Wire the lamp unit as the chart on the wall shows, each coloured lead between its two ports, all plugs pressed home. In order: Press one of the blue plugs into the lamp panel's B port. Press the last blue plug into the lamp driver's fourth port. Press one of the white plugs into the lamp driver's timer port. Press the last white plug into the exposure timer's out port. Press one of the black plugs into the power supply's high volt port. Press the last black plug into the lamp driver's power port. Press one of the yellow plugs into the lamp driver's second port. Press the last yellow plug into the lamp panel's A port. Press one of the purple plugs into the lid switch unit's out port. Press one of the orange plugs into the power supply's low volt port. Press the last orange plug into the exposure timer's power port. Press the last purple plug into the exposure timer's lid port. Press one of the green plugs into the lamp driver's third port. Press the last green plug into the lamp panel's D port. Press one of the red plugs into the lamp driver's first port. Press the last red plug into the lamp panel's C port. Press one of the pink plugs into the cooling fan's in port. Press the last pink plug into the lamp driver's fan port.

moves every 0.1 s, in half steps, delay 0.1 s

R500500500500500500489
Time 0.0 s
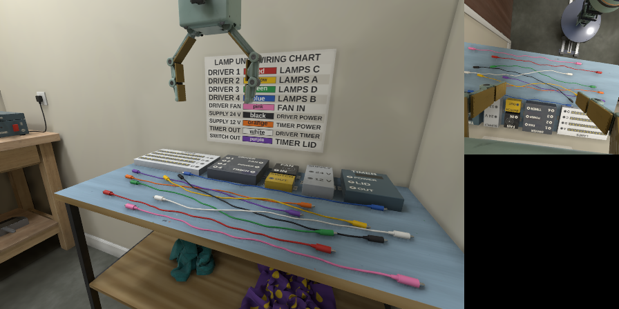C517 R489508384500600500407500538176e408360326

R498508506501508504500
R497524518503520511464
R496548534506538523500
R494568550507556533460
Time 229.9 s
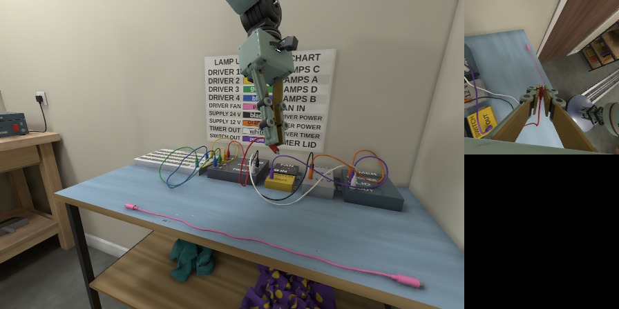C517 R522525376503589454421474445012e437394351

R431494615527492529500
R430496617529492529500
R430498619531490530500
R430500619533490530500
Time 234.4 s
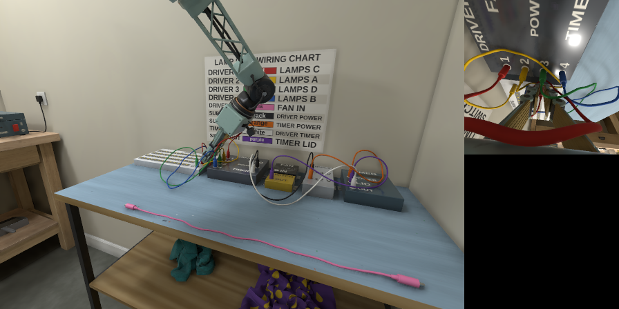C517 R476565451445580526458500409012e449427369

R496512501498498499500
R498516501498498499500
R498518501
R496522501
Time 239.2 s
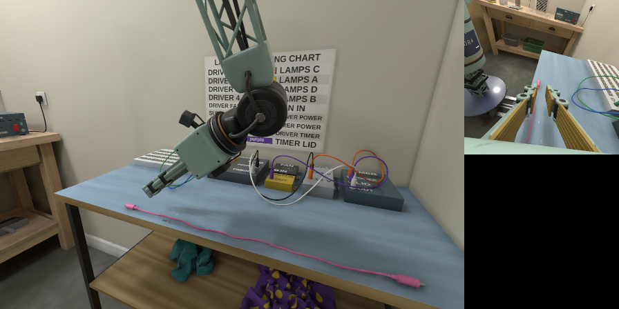C517 R452563371426560532536496593024e464409324

R496518493492504500500
hold
hold
hold
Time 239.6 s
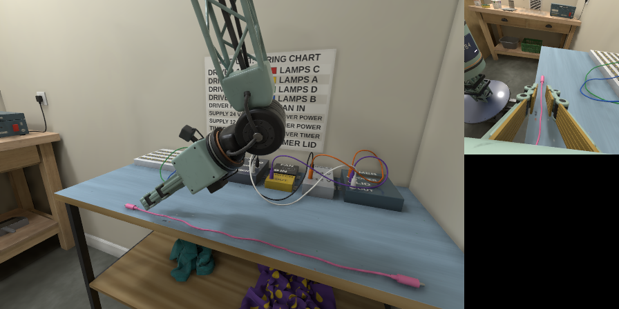C517 R452566370426560531539501592023e464410324

R488502505
R472504511
R455506520
R443508523
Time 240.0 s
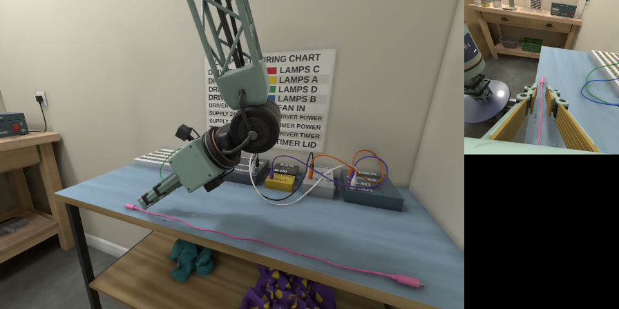C517 R448567371427561531539501592023e463408327

R443516525500498500500
R448522520
R466524515
R479520508
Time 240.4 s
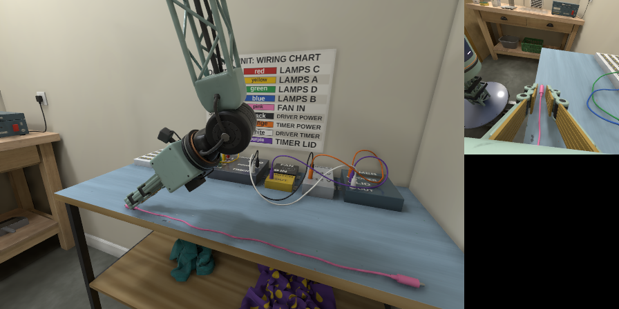C517 R437570376426561530538501593024e460409333

R493512502
hold
hold
R502500501500500500477
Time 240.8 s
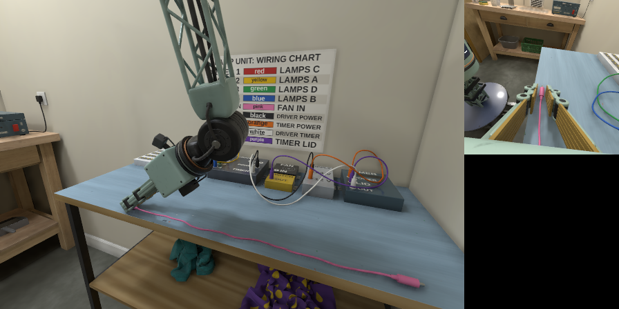C517 R435573377426561530538501592023e461410334

hold
hold
hold
hold
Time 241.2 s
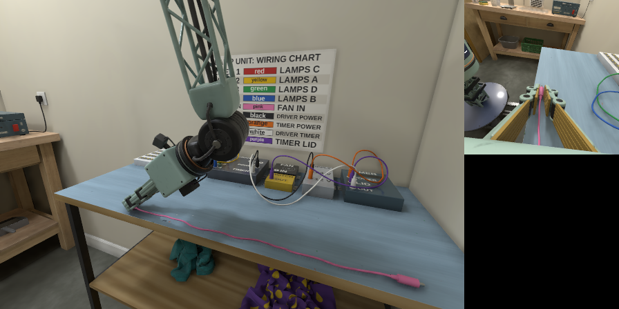C517 R435573377426561530538501593013e461410334

hold
R500482500
R502460501501500498500
R509432505498500491500
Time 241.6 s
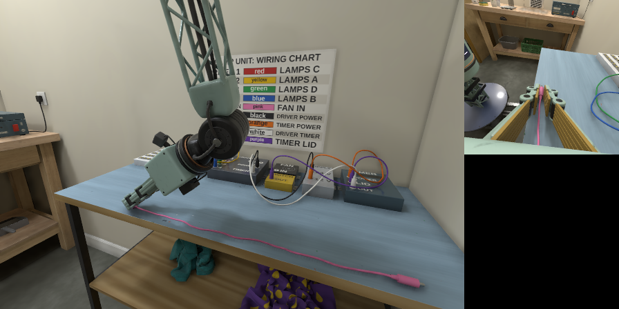C517 R435569377427561530538500592012e459407333

R516414509496500486500
R524400511493498481500
R527396514492498477500
R540396520489498472500
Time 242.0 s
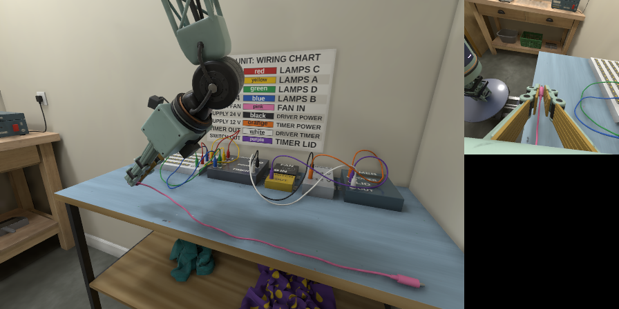C517 R440549379436572528538499592012e442386329

R555398526489498468500
R575414536488496463500
R592436543487496459500
R605462547486496456500
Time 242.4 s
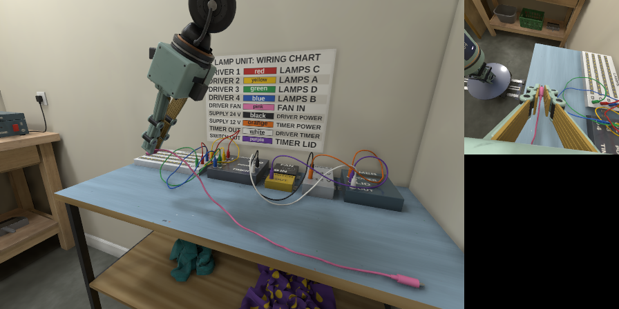C517 R455531386456588520536497593012e423370327

R612480551486498456500
R615492556488498457500
R614496560488498457500
R613496564490498457500
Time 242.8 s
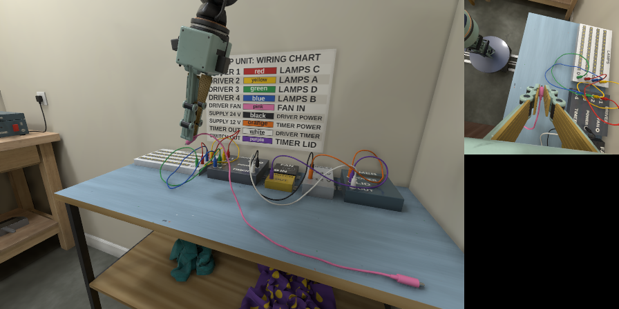C517 R478527397481598510533497594012e420370335

R610498565490498457500
R607498569489498459500
R606500571490500462500
R606500573490498462500
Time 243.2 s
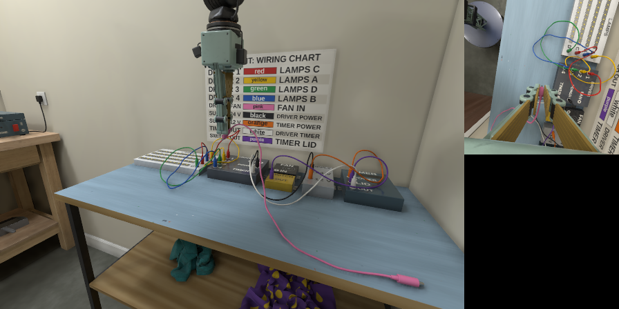C517 R500526411505600501531497595012e421377346

R606502573490498464500
R606506573490498462500
R606514571488498461500
R597536568489496459500
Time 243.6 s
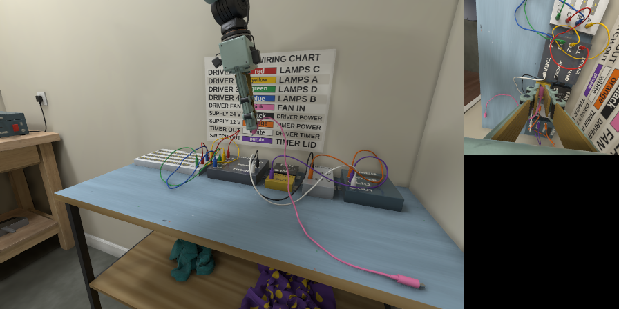C517 R522526425526596493529499596012e425389359

R588560563488496457500
R565592548488496457500
R540610533489496459500
R519612520491496466500
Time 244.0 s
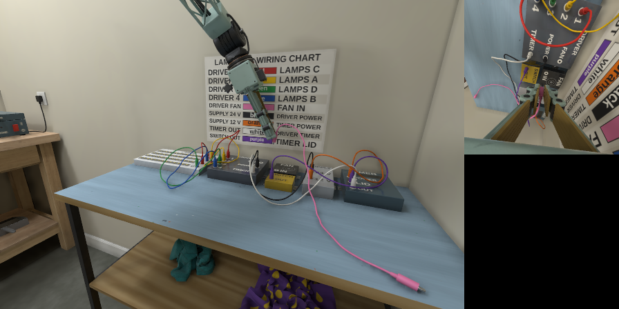C517 R536542436548586485528501596012e428406374

R509602513495496476500
R503580505496498486500
R502558501
R499532498
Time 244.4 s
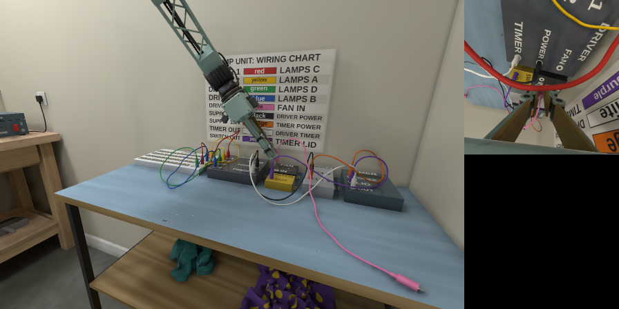C517 R537558438558579483527501596012e428417382

hold
hold
hold
hold
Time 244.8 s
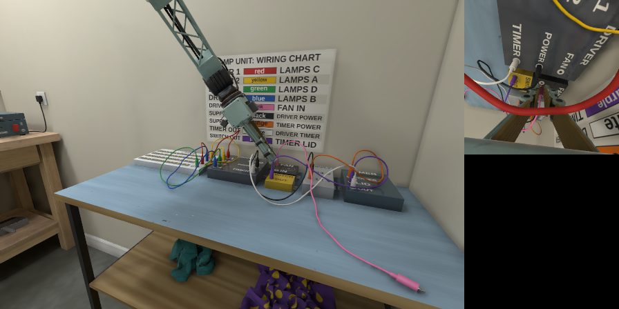C517 R537560437558580483527501596012e429417382

hold
R500502500
R501506498
R501510498
R501512498
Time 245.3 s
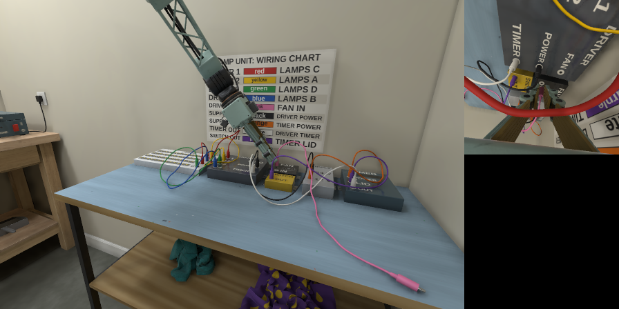C517 R537560437558580483527501596012e429418382

R500512500
R500512500
R500512500
R500514500
